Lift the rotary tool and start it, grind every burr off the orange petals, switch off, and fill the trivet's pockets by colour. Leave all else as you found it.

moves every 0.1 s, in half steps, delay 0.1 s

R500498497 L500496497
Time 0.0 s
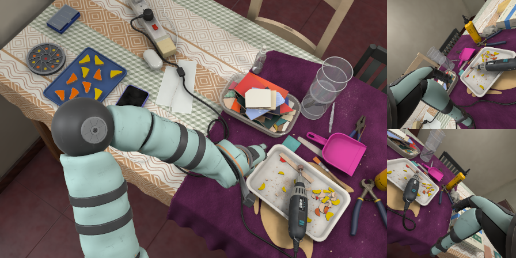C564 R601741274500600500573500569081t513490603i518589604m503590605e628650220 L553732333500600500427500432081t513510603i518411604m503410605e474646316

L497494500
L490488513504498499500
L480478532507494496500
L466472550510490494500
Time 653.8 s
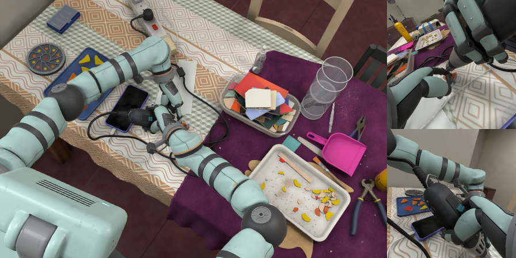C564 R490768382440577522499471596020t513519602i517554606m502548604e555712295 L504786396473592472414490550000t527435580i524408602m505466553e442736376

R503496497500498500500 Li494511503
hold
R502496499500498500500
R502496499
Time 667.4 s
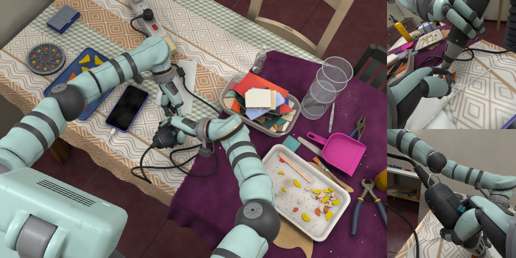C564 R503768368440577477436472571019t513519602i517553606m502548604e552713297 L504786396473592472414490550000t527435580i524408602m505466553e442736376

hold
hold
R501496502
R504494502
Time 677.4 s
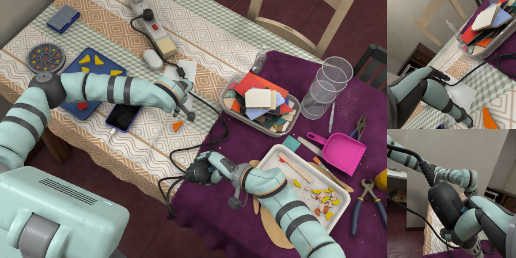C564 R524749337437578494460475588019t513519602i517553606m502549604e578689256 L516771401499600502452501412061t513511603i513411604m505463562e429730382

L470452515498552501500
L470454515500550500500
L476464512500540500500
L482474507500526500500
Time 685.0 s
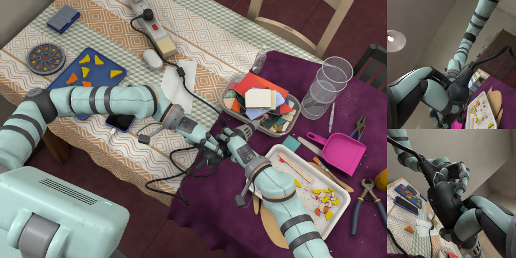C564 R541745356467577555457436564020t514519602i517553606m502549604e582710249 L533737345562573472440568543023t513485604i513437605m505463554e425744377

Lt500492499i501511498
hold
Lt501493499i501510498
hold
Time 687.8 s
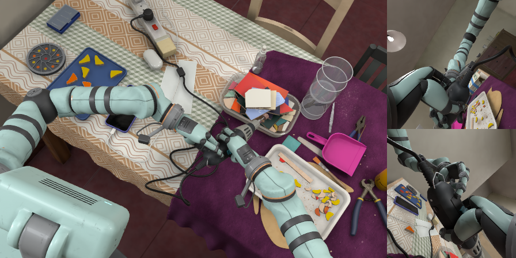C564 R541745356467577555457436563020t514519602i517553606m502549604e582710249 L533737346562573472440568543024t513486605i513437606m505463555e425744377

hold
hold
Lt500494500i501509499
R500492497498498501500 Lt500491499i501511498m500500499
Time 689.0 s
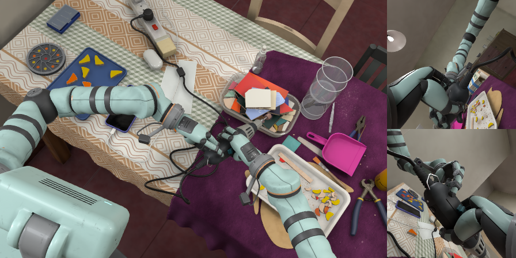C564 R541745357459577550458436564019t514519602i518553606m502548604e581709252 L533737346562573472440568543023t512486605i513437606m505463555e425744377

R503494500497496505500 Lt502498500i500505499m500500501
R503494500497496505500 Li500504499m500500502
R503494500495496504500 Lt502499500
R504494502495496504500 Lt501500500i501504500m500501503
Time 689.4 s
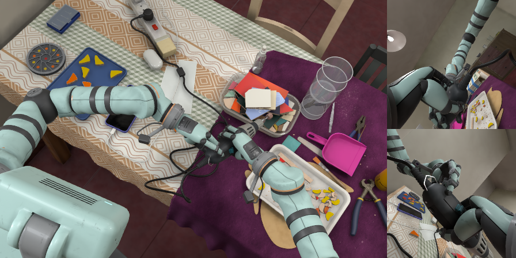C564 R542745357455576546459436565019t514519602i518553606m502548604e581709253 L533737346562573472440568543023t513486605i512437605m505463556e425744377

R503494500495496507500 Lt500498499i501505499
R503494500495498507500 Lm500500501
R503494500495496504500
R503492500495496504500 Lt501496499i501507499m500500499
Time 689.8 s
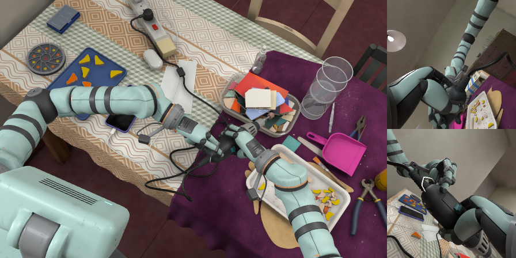C564 R543745358451576543461436566019t513519602i517553606m502548604e581709255 L533737346562573472440568542022t513485604i513438605m505464558e425744377

R503492500497496505500 Lt501492499i501511498m500500498
R502494499497496505500 Lt501492499i501512498m500500497
R502494499495496504500
R502494499497498503500 Lt500494500i501509499m500500498
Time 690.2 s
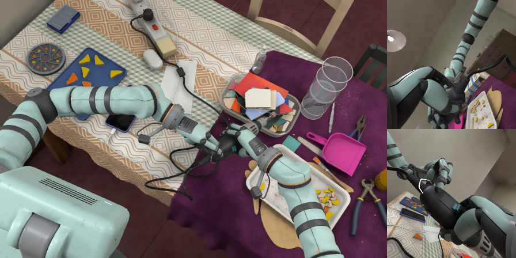C564 R543745358447575540461437567019t513519602i517553606m502548604e580710256 L533737346562573472440568542020t513484604i512439605m505463556e425744377

R502494499 Lt500497500i501506499m500499498
Lt500498500i501505500m500499499
Lt501499500i501504500m500500501
Lt501500500i501503500m500501503
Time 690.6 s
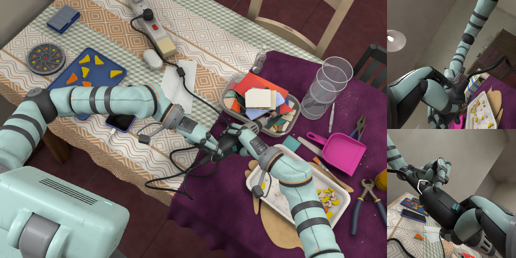C564 R544745358446575539461437567019t513519602i517553606m502548604e580709257 L533737346562573472440568542020t512483604i512439605m505462554e425744377

Lt501501500m500501503
Lt500501500m500500503
hold
Li500502499m500500502
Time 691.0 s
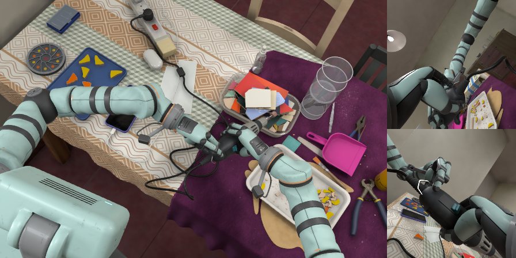C564 R544746358446575539461437567019t513519602i517553606m502548604e580710257 L533737346562573472440568542021t513484604i513439606m505463557e425744377

Li500499499m500500505
Li500498499m500500504
Li500499500
hold
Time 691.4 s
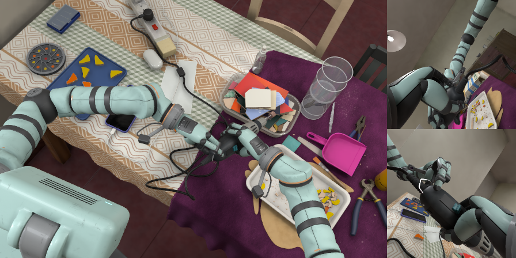C564 R544746358446575539461437567019t513519602i517553606m502548604e580710257 L533737346562573472440568542022t513484604i512436605m505463562e425744377

Li501503500
hold
Li501505500
hold
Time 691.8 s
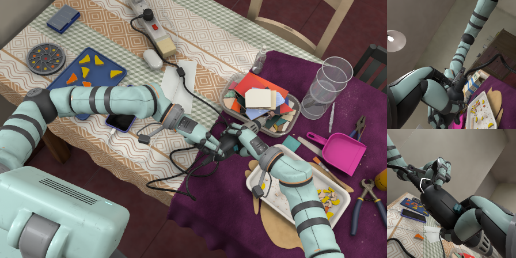C564 R544745358446575539461437567019t513519602i517553606m502548604e580710257 L533737346562573472440568542023t513484604i513435605m505463562e425744377

Li500505500
hold
hold
hold
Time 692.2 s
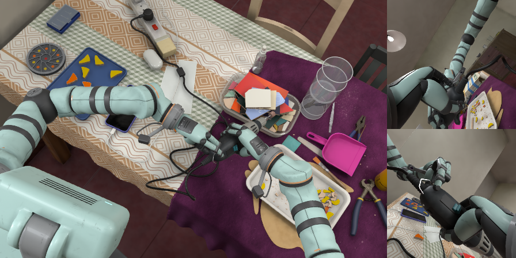C564 R544746358446575539461437567019t513519602i517553606m502548604e580710257 L533737346562573472440568543022t513485604i513437606m505463562e425744377

hold
Li500504499
hold
hold
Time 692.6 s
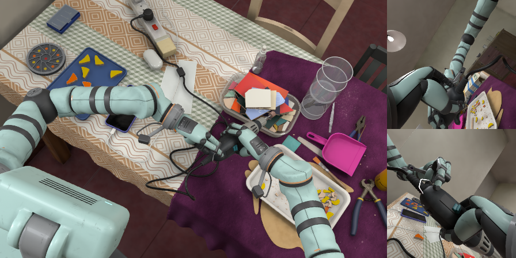C564 R544746358446575539461437567019t513519602i517553606m502548604e580710257 L533737346562573472440568543022t513485604i513438605m505463562e425744377

hold
Lt500499500
hold
hold
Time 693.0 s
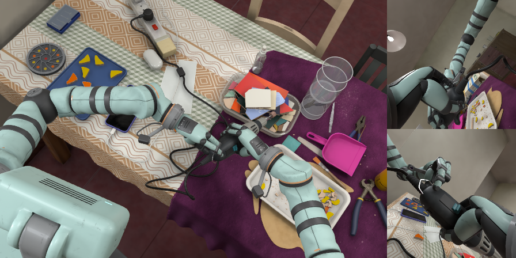C564 R544746358446575538461437567019t513519602i517553606m502548604e580710257 L533737346562573472440568543021t513484604i513438605m505463562e425744377

hold
hold
hold
Li500502500
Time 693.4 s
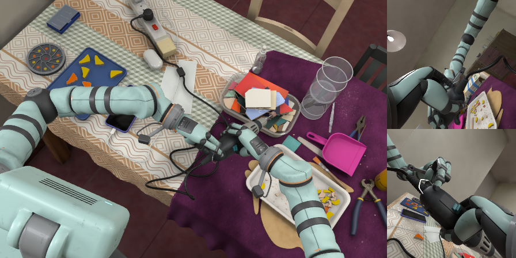C564 R544746358446575538461437567019t513519602i517553606m502548604e580710257 L533737346562573472440568543021t513484604i513438605m505463562e425744377

hold
hold
hold
hold
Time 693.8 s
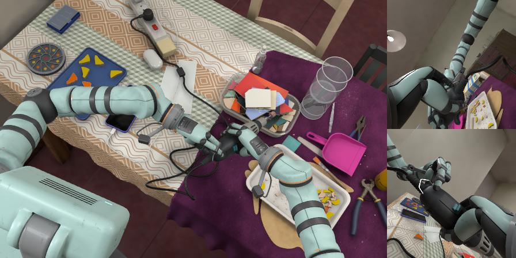C564 R544746358446575538461437567019t513519602i517553606m502548604e580710257 L533737346562573472440568543021t513484604i513437605m505463562e425744377

hold
Li500503500
hold
Lt499506500i500497500
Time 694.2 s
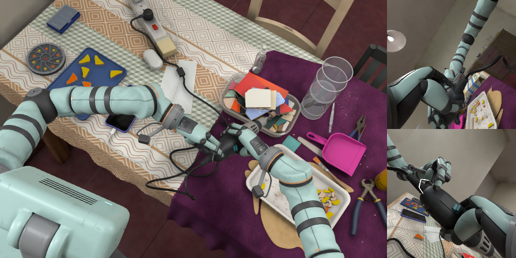C564 R544746358446575538461437567019t513519602i517553606m502548604e580710257 L533737346562573472440568543021t513484604i513437605m505463562e425744377

Lt499512500i500490500
Lt499512500i500487500
Lt500508500i501489499
Li501493499
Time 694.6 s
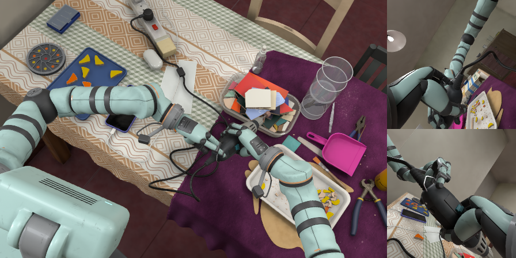C564 R544745358445575538461437567019t513519602i517553606m502548604e580710257 L533737346562573472440568543038t512494604i512425606m505463562e425744377

Li501497499
Li500502500
hold
Li499503501
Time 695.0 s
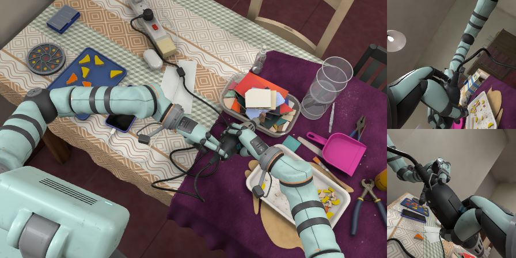C564 R544745358445574538461437567019t513519602i517553606m502548604e580709257 L533737346562573472440568542042t513497604i513421605m505463562e425744377

hold
hold
Li500501500
L500496500
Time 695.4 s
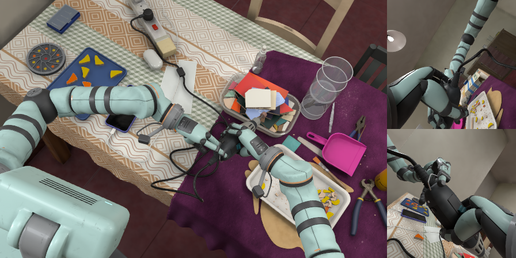C564 R544745358445574538461437567019t513519602i517553606m502548604e580710257 L533737346562573472440568542041t513497604i512424606m505463562e425744377

L503498503502502499500
L505500506502504499500
L511502509503506497500
L513502512506506498500
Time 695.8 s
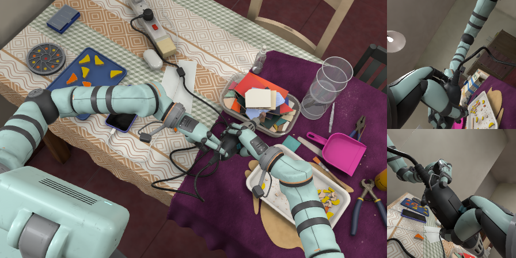C564 R544746358445575538461437567019t513519602i517553606m502548604e580710257 L534737347562573471441568544041t513497605i513423605m505463562e426744376

L513504512506508498500i499503500
L511502509505508496500i499504500
L506500508503504497500
L503500503502502499500i500504500
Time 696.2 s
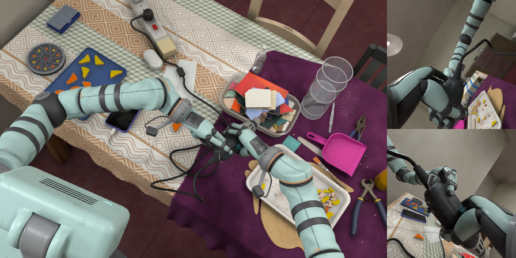C564 R544746358445574538461437567019t513519602i517553606m502548604e580710257 L537739349562572470445567550041t513497605i513423605m505463562e430745375

L500498500
hold
Li500504501
hold
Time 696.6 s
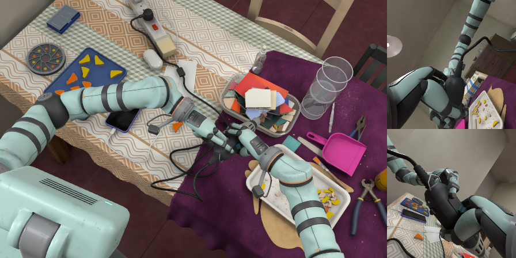C564 R544746358445575538461437567019t513519602i517553606m502548604e580710257 L538739350562572470446568551041t513497605i513423605m505463562e431746375

hold
Li500505500
hold
hold
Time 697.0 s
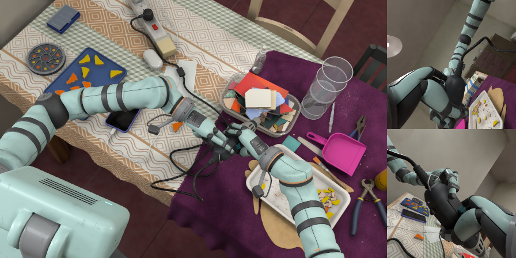C564 R544746358445574538461437567019t513519602i517553606m502548604e580710257 L538739350562572470446568551041t513497605i513424605m505463562e431746375

L499496498500496506500t500496500i500501500
L500494497498494510500i500500501
L500490497496494511500t500496500i500500501
L502490496496492511500t500497500i500501500
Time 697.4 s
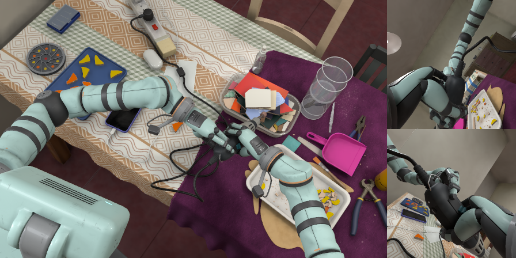C564 R544746358445574538461437567019t513519602i517553606m502548604e580710257 L538739350560575471442565548038t513494605i513423605m505463562e431742376

L502490496495490512500t500497500i500499500
L500490494496492514500t500497500
L500490494496492514500t500497500i500498500
L500490497496494511500t500497500
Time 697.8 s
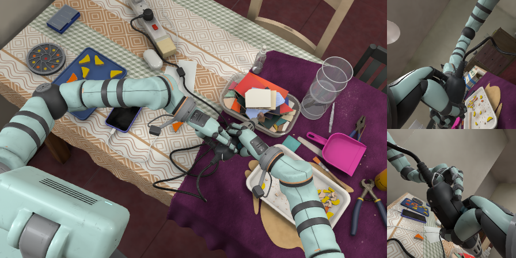C564 R544745358445574538461437567019t513519602i517553606m502548604e580709257 L539737349554580472432560542035t513490605i513422606m505463562e431737379

Lt500497500i500499500
L497496497t500497500
hold
Lt500498500i500499500
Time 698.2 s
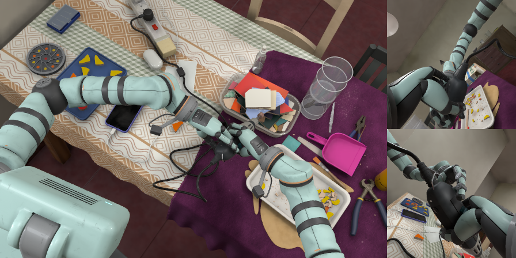C564 R544745358445574538461437567019t513519602i517553606m502548604e580709257 L539737349551581471429559540033t513487605i513421606m505463562e432735379

Lt500498500
L497496497500498500500t500498500
Lt500498500
Lt500498500
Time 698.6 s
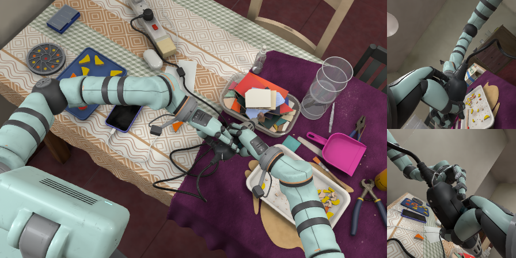C564 R544745358445574538461437567019t513519602i517553606m502548604e580709257 L539737349551581472429559540031t513485605i513420606m505463562e432735379

Lt500498500
Lt500498500
Lt500498500
Lt500498500
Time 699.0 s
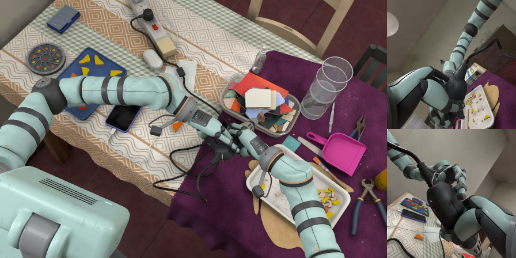C564 R544745358445574538461437567019t513519602i517553606m502548604e580709257 L539737349551581472429559539029t513483605i513420606m505463562e432735379

Lt500498500
Lt500498500
Lt500498500
Lt500498500
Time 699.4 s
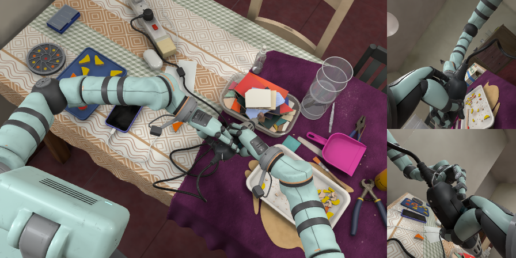C564 R544745358445574538461437567019t513519602i517553606m502548604e580709257 L539737349551581472429559539027t513481605i513420606m505463562e432735379

Lt500497500
hold
Lt499497500
Lt500498499i500504501
